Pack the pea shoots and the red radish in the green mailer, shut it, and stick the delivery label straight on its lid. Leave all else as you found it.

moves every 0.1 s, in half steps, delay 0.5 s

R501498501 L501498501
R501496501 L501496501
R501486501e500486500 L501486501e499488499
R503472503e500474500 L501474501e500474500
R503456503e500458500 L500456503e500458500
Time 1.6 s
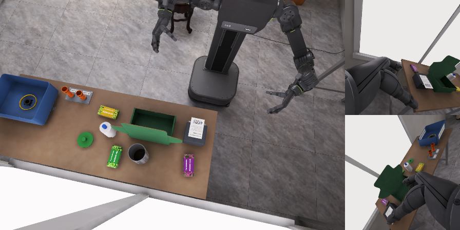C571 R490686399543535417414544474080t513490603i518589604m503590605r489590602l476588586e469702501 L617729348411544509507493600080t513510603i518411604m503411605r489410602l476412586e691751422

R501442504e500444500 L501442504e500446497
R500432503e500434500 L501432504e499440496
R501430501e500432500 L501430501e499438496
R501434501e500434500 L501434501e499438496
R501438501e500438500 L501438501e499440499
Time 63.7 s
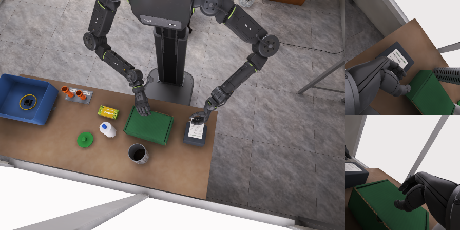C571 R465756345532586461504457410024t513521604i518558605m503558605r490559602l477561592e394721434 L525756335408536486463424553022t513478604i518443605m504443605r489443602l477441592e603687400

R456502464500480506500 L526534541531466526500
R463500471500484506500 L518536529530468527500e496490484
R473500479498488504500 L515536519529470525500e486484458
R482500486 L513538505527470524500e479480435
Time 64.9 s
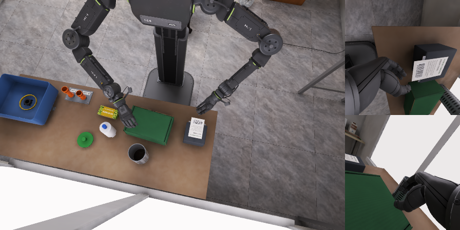C571 R448756331535588469533457416026t513520604i517558605m503559605r490559602l477561592e382701419 L537771349416512447492401491022t513478604i518443605m504443605r489443602l477441592e602681395

hold
hold
hold
hold
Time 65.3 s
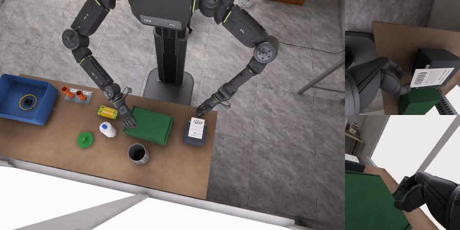C571 R448756330535588469533458416026t513520604i517558605m503559605r490559602l477561592e382700418 L537774346419511443497401485022t513478604i518443605m504443605r489443602l477441592e598679388

R500498503 L493500504
L484502506499502501500
L470504509500504503500e494518500
L457508512e494528505
L446510514501506504500e495538513
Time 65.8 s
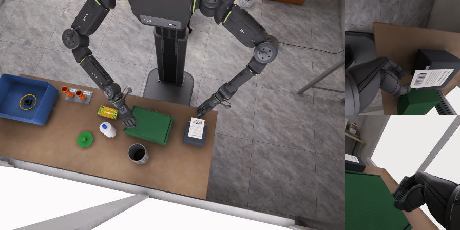C571 R448756330535588469533458416026t513520604i517558605m503559605r490559602l477561592e382700418 L537774346419512442497401485022t513478604i518443605m504443605r489443602l477441592e599679389

L438510518501506504500e495544518
L434508520503506506500e495552527
L434506522503504506500e497556535
L439504523501504507500e499558544
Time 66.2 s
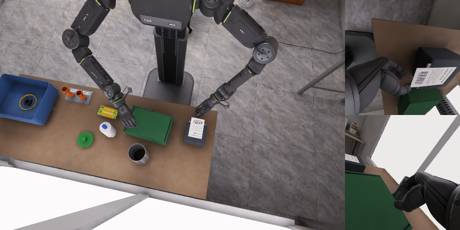C571 R448756331535588469533457416026t513520604i517558605m503559605r490559602l477561592e381700418 L534775347418511443497401485022t513478604i518443605m504443605r489443602l477441592e598681389

L448502520e502558552
L461498519500502506500e503556562
L477496516501500504500e505550571
L497494514501498504500e508544577
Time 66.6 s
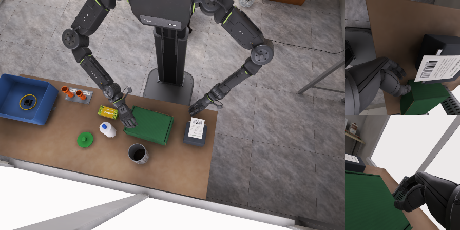C571 R448756331535588469533458416026t513520604i517558605m503559605r490559602l477561592e381700418 L524777350416509446500401484022t513478604i518443605m504443605r489443602l477441592e597689392

L518492511501496501500e512536581
L535492509500494500500e515528584
L551492508497494497500e515520584
L563490507496494496500e515510584
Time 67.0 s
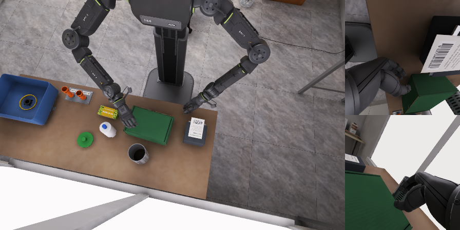C571 R448756331535588469533457416026t513520604i517558605m503559605r490559602l477561592e381700418 L517777353415507447502401483022t513478604i518443605m504443605r489443602l477441592e598698401

L572490510496494493500e515504579
L575490511496494493500e514498571
L572490510498496491500e513494561
L565490509e509492551
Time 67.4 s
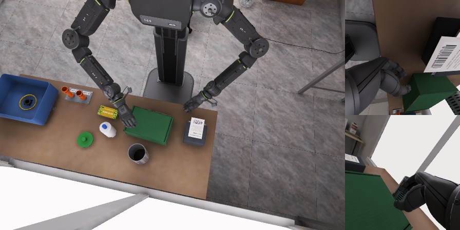C571 R448756331535588469533457416026t513520604i517558605m503559605r490559602l477561592e381700418 L521776354416507446503402482022t513478604i518443605m504443605r489443602l477441592e600702414

L553492508497498494500e507492540
L539494507499498496500e504494529
hold
hold
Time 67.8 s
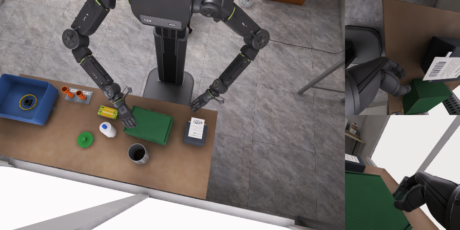C571 R448756331535588469533457416026t513520604i517558605m503559605r490559602l477561592e381700418 L532775356418510443500401484022t513478604i518443605m504443605r489443602l477441592e602702425

hold
hold
L500498503
hold
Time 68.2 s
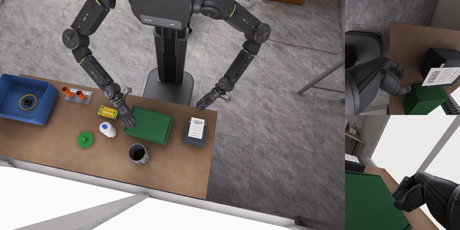C571 R448756331535588469533457416026t513520604i517558605m503559605r490559602l477561592e382700418 L539774356419512443497401484022t513478604i518443605m504443605r489443602l477441592e603701431

L496498487
L489500458
L485500436499500499500
L482500424
L484498426
L485498433
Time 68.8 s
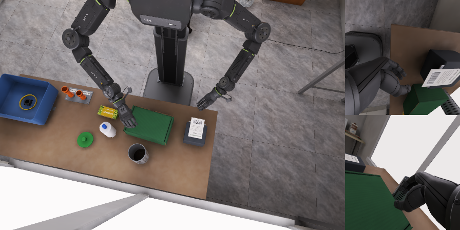C571 R448756331535588469533457416026t513520604i517558605m503559605r490559602l477561592e382700418 L540774356419512442497401484022t513478604i518443605m504443605r489443602l477441592e604701431

L488498448
L491498470
L496498487
hold
